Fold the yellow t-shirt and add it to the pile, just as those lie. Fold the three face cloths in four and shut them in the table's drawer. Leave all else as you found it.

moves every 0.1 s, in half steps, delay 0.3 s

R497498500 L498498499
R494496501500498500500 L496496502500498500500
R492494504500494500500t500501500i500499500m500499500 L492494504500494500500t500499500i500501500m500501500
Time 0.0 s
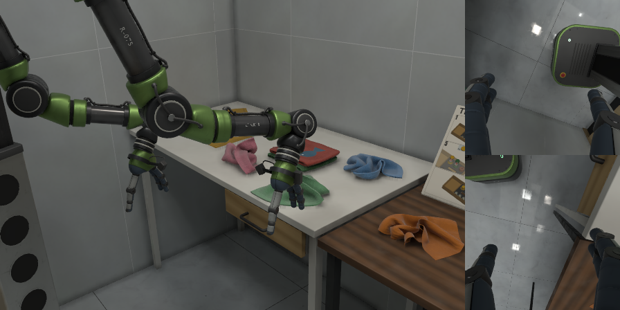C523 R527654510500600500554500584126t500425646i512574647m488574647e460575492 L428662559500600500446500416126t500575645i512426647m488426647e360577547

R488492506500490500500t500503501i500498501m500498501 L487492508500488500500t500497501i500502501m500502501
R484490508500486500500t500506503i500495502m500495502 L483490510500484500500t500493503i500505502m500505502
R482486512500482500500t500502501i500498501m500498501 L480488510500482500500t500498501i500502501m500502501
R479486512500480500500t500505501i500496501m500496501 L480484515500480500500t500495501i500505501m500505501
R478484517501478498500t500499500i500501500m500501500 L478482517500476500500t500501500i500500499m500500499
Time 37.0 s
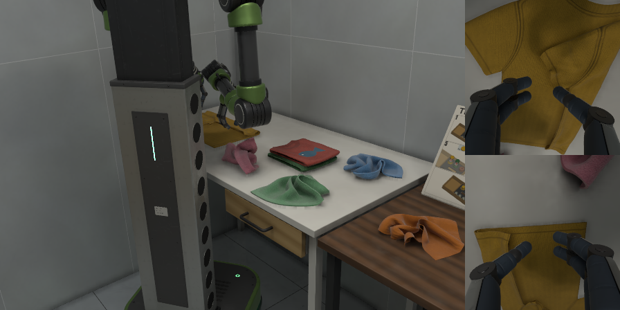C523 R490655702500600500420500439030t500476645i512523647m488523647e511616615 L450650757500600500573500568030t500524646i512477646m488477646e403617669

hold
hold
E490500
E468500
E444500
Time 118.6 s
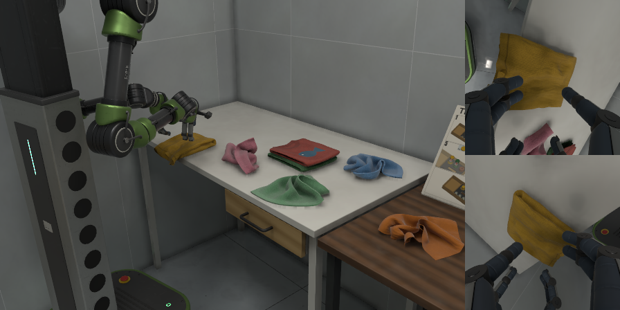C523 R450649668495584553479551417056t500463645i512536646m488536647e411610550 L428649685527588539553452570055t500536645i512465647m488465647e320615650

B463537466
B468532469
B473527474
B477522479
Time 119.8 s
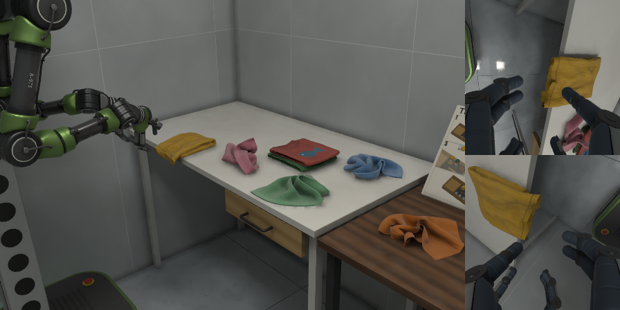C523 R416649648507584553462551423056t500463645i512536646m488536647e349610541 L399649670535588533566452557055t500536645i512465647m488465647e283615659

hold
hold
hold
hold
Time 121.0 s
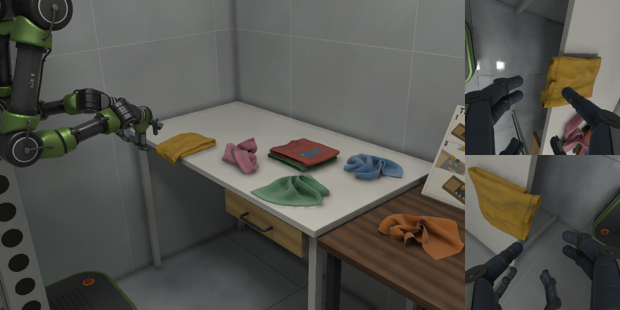C523 R417649648506584553462551423056t500463645i512536646m488536647e349610541 L399649670535588533566452557055t500536645i512465647m488465647e284615659

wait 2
R500516500504500495500t500501500m500499500 L499514502504500495500
R502534501507500491500t500500501m500499500 L498532506507500491500t500499500i500501500m500501500
R503556505511500486500t500504500i500497500m500497500 L500554510511502486500t500496500i500503500m500503500
R508568509515502481500t500503500 L503568515514502483500t500497500m500502500
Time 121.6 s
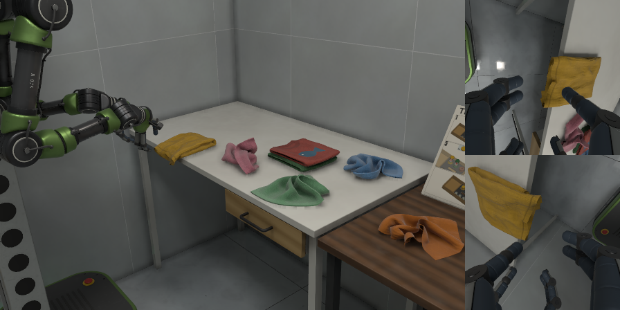C523 R417649648506584553462551423056t500463645i512536646m488536647e349610541 L399649670535588533566452557055t500536645i512465647m488465647e284615659

R513574510516502480500t500507499i500495500m500495500 L508574519515502481500t500494499i500504499m500504499
R518574509515502481500t500502500i500497500m500498500 L512572520516502480500t500499500i500502500m500502500
R524572514512502482500t500504500i500497500m500497500 L515570522515502481500t500497500i500502500m500502500
R531570519511502483500t500499500i500499500m500499500 L521568525511500483500t500501501
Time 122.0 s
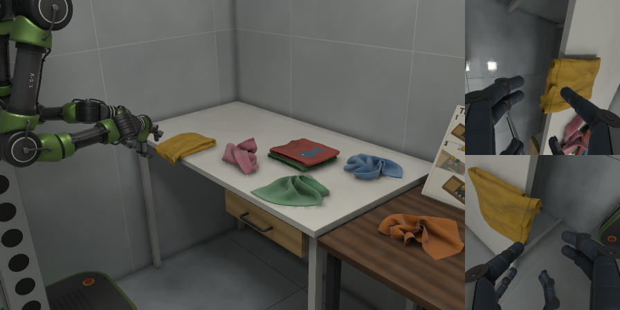C523 R417658650513580559466559427051t500466646i512534646m488534647e349610540 L399658672542583538563444554050t500534646i512467647m488467647e281614660

R532560521510502487500 L524558524508500486500
R529546518507502491500 L521546522507500491500t500501500
R518526512505500494500 L513528513
L506512505
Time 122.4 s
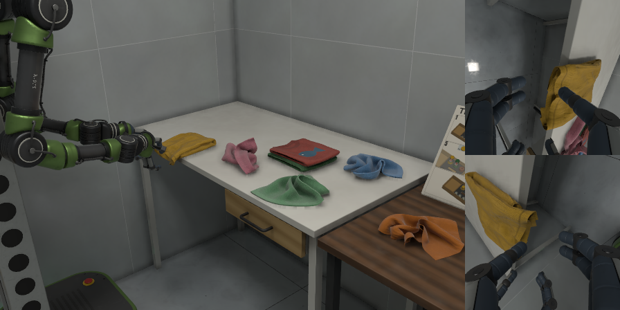C523 R421671652522573565473568432044t500469645i512531646m488531647e352612543 L403670676551574545556432548045t500531645i512469646m488469646e284615659

hold
R498500499
hold
hold
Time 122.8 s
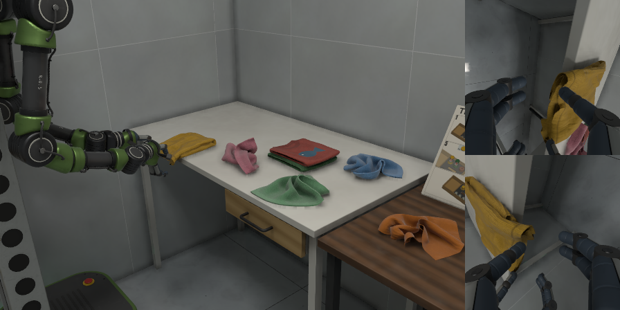C523 R426678655525570567475572435046t500468645i512531646m488531647e356614548 L406677679554570547553428545046t500532646i512469646m488469646e288616657

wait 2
R502496504t500499500i500501500m500501500 L502498504t500501500i500499500m500499500
R507492508t500498500i500503500m500502500 L508496509t500502500i500497500m500498500
R512490514 L516492515
R516490518t500498500m500502500 L521492519501500498500t500502500m500497500
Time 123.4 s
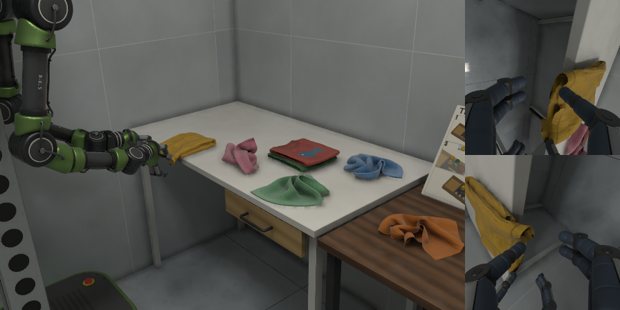C523 R426678655525570567475572435046t500468645i512531646m488531647e356614548 L406677679554570547553429546046t500532645i512469646m488469646e288616657

R519494521 L523494519m500498500
R521496522 L525496520
R524496521m500501500 L525498520
R522498520 L525498520
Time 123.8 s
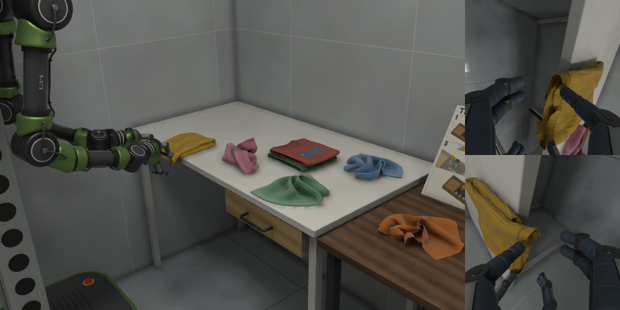C523 R428676657525570567475572435050t500466645i512533646m488533647e357614550 L408676682554570547553428545050t500534645i512467646m488467646e290616656

R519498518 L520498516
R513500513 L516498512
hold
hold
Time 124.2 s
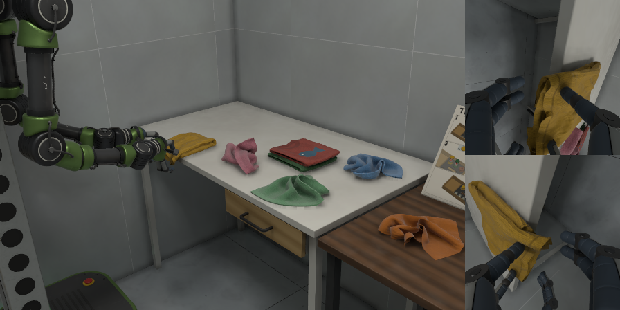C523 R432676661525570567476572435051t500465645i512534646m488534647e360615554 L413675686554569547553428545051t500535645i512467646m488466646e294617655

hold
R498498499t500503500i500497500m500497500 Lt500498500i500502500m500503500
Rt500505499i500496499m500496499 Lt500495499i500503500m500504500
Rt500502500i500498500m500498500 Lt500498500i500502500m500502500
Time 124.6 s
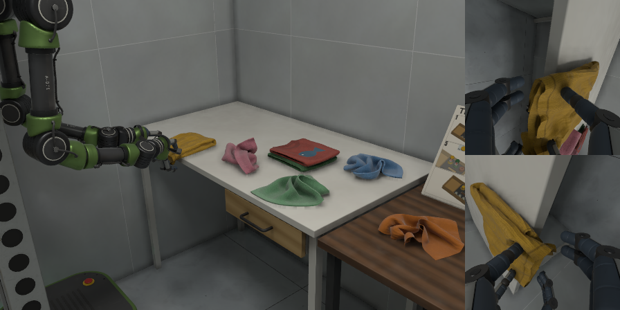C523 R434676663525570567475572435051t500465645i512534646m488534647e362616556 L415675687554569547553428545051t500535645i512467646m488466646e296617655

Rt500506499i500495499m500495499 Lt500494499i500505500m500504500
Rt500502501i500498501m500497501 Lt500498500i500503500
Rt500505500i500496500m500496500 Lt500495500i500503500m500504500
Rt500513497i500490498m500489498 Lt500490498i500508499m500508499
Rt500519494i500485496m500485496 Lt500487497i500509498m500510498
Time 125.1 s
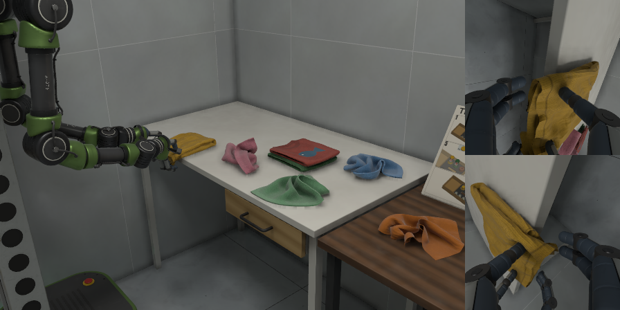C523 R434676663525570567475572435044t500469645i512530646m488530646e362616556 L415675687554569547553428545045t500531645i512469646m488469646e296617655

Rt500515495i500488497m500488497 Lt500487497i500510498m500510498
Rt500507499i500494499m500494499 L500498500t500490497i500509498m500509498
R500498500t500500502i500499501m500499501 Lt500494499m500506499
Rt500497503i500501502m500501502 L500498500t500498500i500503500m500503500
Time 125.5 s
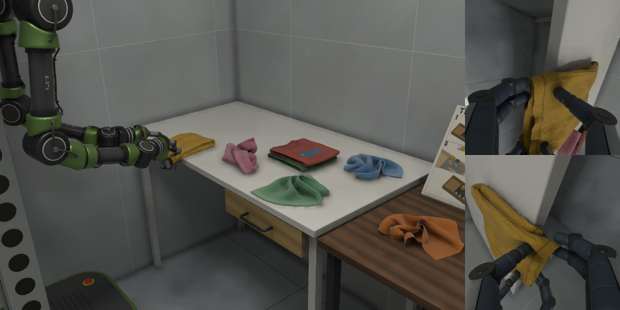C523 R434676663525570567475572435022t500481643i512521644m488520645e362616556 L415675687554569547553428545028t500522644i512477646m488477646e296617655

R500496500t500496503m500502502 L498498499t500502502i500500501m500500501
Lt500503502
Ri500501501 Lt500503502i500498501m500498501
Rt500498501 Lt500503502i500498501
